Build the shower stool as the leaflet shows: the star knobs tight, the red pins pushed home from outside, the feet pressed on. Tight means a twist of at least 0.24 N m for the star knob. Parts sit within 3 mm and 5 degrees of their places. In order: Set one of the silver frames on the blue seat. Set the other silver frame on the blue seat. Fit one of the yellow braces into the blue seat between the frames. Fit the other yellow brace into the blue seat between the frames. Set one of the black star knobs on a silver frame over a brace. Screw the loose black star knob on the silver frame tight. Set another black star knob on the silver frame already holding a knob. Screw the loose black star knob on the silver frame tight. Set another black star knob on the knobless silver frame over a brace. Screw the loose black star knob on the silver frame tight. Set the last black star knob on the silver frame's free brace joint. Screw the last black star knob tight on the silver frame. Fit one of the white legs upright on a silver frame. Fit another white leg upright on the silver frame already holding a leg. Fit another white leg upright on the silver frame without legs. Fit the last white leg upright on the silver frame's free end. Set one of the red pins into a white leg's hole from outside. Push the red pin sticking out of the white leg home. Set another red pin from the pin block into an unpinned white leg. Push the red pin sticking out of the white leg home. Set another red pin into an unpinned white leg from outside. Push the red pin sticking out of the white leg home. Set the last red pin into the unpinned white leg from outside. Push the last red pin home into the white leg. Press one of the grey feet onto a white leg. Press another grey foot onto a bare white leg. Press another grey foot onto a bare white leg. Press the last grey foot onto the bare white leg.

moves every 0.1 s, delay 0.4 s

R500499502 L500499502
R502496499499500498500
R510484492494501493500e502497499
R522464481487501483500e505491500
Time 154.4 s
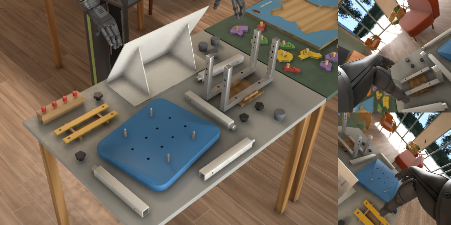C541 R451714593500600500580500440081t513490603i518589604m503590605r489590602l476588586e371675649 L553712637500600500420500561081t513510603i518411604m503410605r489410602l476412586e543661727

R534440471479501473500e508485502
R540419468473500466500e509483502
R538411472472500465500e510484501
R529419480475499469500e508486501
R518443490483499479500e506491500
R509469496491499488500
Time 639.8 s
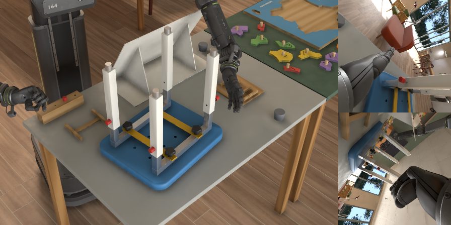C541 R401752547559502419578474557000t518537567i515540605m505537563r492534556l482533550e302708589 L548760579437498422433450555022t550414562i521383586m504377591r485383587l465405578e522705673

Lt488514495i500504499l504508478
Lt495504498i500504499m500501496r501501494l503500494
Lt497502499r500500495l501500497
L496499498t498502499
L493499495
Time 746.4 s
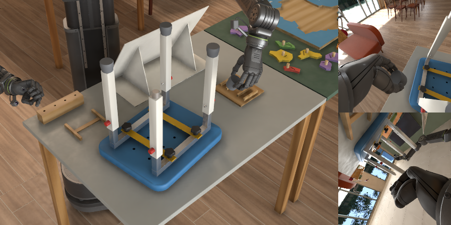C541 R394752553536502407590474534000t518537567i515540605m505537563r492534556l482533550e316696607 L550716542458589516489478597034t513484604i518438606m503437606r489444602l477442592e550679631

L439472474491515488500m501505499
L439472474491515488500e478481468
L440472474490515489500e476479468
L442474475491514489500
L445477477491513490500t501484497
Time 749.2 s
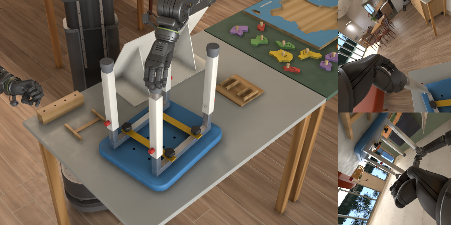C541 R393752553536502407590474534000t518537567i515540605m505537563r492534556l482533550e316696607 L492697513501600500538500592035t513485605i517438605m503437606r489444602l477442592e529669602

hold
hold
hold
L501501501t501478494i499513497m500508497
L501502501t503466488i499520495m500512497
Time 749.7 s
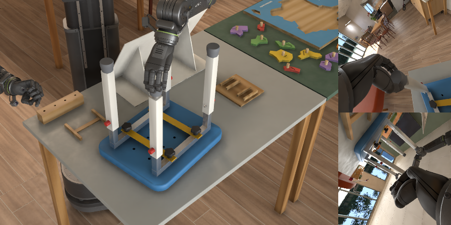C541 R393752553536502407590474534000t518537567i515540605m505537563r492534556l482533550e316696607 L492699513501600500538500592035t513485605i518438605m503437606r489444602l477442592e529670602

L501504501t503463486i499521494m501513496
L501505502t503463485i499522493m501514496r500501500l500501500
L501506502i499523493r500502500
L500507502
L500508501m501515495r501505499
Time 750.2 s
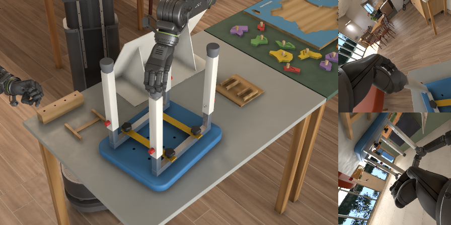C541 R393752553536502407590474534000t518537567i515540605m505537563r492534556l482533550e316696607 L492699513501600500538500593034t513483604i518438605m503437605r489444602l477442592e529671602

L501510501
L501512501t504460481i499526491m501516494r501505498
L501513501t505456477i499528490m501518494r500506498
L502513501t506452473i499530489m501519494
Lt506452472m501517494
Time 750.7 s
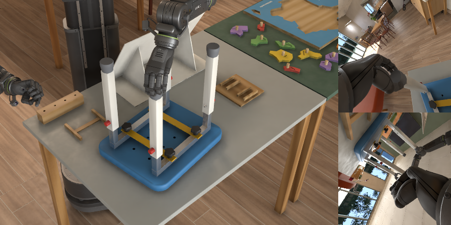C541 R393752553536502407590474534000t518537567i515540605m505537563r492534556l482533550e316696607 L492702513501600499538500592033t513483604i518438605m503437606r489445602l477443592e530672602

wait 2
L502507501
L501503501e501497501
L501500501500500500500
L501497501
L501496502
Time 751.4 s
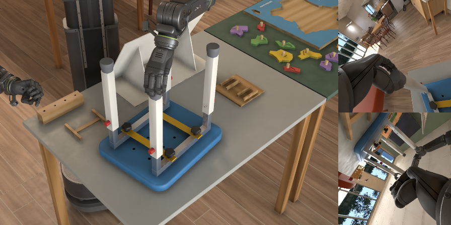C541 R393752553536502407590474534000t518537567i515540605m505537563r492534556l482533550e316697607 L492702513501600498538501592032t514482604i517438605m503437605r489446601l477443592e530673602

hold
hold
hold
hold
hold
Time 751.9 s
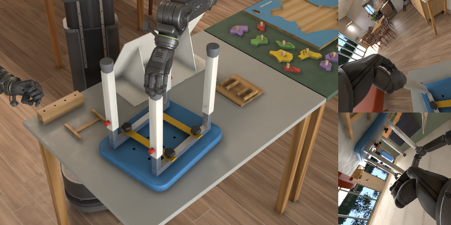C541 R393752553536502407590474534000t518537567i515540605m505537563r492534556l482533550e316696607 L492702513501600498538501592032t514482604i517438605m503437605r489446602l477443592e530671603

Lt503464484i500522493m500513496r501503499
Lt500488498i500507499m500504499r500501500
Lt500501500i500499500m500499500r500499500l500499500
Lt500501500i499498500m501499500r500498500l500498500
Lt500501499i499498500m500498500r500498500l500497500
Lt500501499i499498500m500498500r500497500l500497500
Lt499506500i500495500m500494500r500492500l500492500
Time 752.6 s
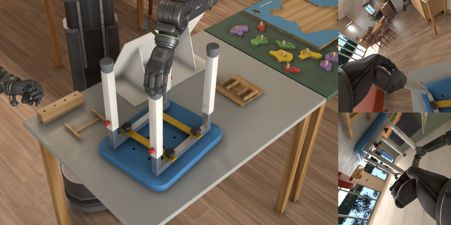C541 R393752553536502407590474534000t518537567i515540605m505537563r492534556l482533550e315696607 L492701513501600498538501592034t514483604i518437605m503436605r489446602l477443592e530671603

Lt499511500i500490500m500489500r500486500l500485500
Lm500492500r501486500l501489500
Lt499505500i500497500m500497500
Li500501500m500502500l500498500
Lt499499501
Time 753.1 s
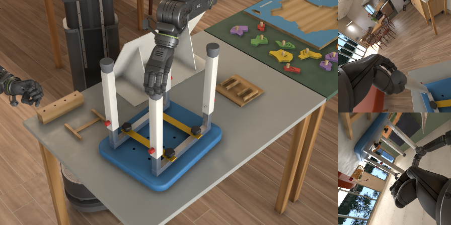C541 R393752553536502407590474534000t518537567i515540605m505537563r492534556l482533550e315696607 L492701514501600498538501592044t514488604i517432606m503431605r489439602l476436592e530671603

Lr500499500
Lt500499500
hold
hold
L500498501t500501500i500499500m500499500r500499500l500499500
L500490501t500503500i500498500m500497500r500497500l500497499
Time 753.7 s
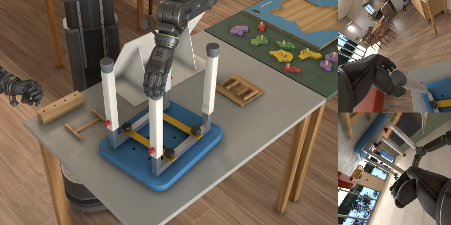C541 R393752553536502407590474534000t518537567i515540605m505537563r492534556l482533550e316696607 L492701514501600498538501592055t513494604i517427606m503427605r490427602l477425592e530671603

L500479501
L501466502
L501456502
L500447502e494467495
L500441501e492457496
L500437501e490451498
L501436502e487450499
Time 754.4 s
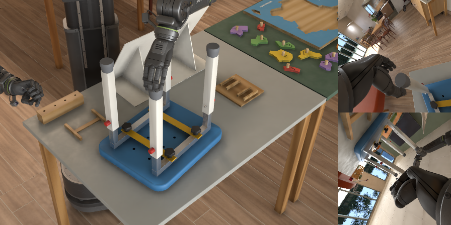C541 R393752553536502407590474534000t518537567i515540605m505537563r492534556l482533550e316696607 L492694513501600498538501592059t513497604i517425606m503424605r490424602l476423591e530669602

L501438502e484451500
L500443502e482455501
L500454502e483463502
L500467502e485473501
L501481502e490485500
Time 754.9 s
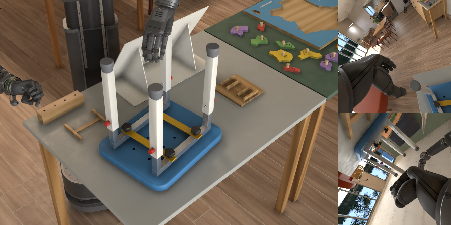C541 R393752553536502407590474534000t518537567i515540605m505537563r492534556l482533550e316696607 L492669513501600499538501592060t513497604i517425606m503424605r490424602l476422591e527652601

Le494493499
hold
hold
hold
hold
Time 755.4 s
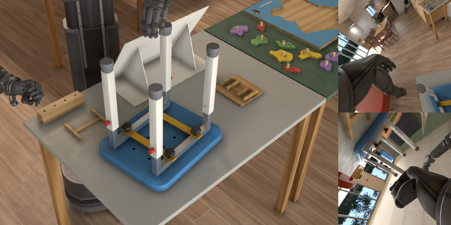C541 R393752553536502407590474534000t518537567i515540605m505537563r492534556l482533550e316696607 L492653514501600499538501592060t513497604i517425606m503424605r490424602l476422591e521637602

Rt500500502i500502501
Rt499498515i499514503m500500509r500499504l500499501
Rt497484532i500531503m499510528r499501521l500498512
Rt496464533i502539500m498535539r498524542l498508532
Rt496456520i504536496m499546531r498546541l495536538
Rm500541514r499553523l494553523
Rt499483499m500523502r500534505l497543504
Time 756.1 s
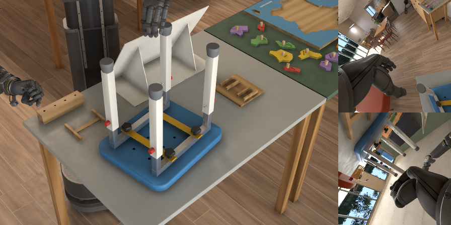C541 R393752553536502407590474534000t517537577i514547607m505536569r492533559l482532551e316696607 L492653513501600498538501592060t513497604i517425606m503424605r490424602l476422591e521636602

Rm500510499r500517498l500522495
Rl501509495
Rl500506497
Rm500501500
hold
